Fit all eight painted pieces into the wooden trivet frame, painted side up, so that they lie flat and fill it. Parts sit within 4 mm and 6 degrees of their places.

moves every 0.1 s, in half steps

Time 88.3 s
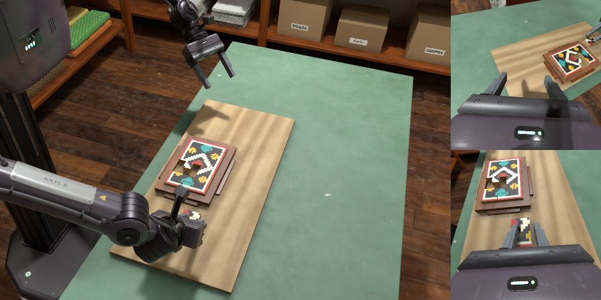C544 R484706399526566570594500466034e397617361 L500681504549564441424499435080e423609602

hold
R498498500500500500482
hold
hold
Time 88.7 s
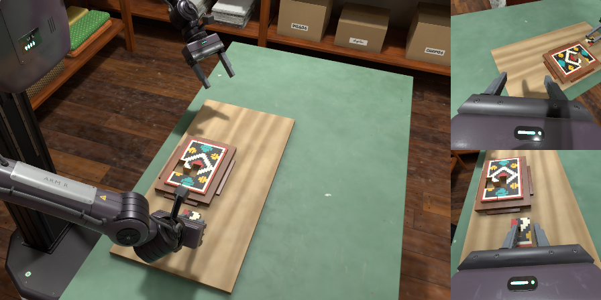C544 R484706399525567570594500466034e397617361 L500681504549564441424500435080e423609602

hold
hold
hold
hold
R498498500500500500494
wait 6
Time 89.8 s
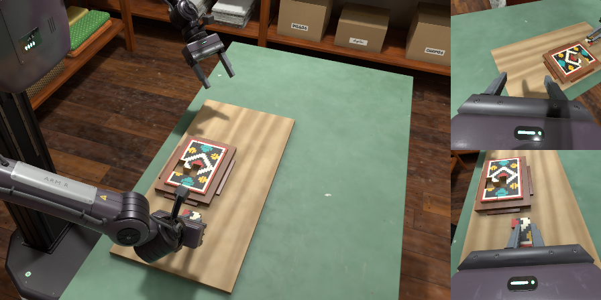C544 R484706399525567570594500466020e397617361 L500681504549564441424499435080e423609602

R496468501
R497440505500504500500
R497440521500522500500
R496460539500542500500
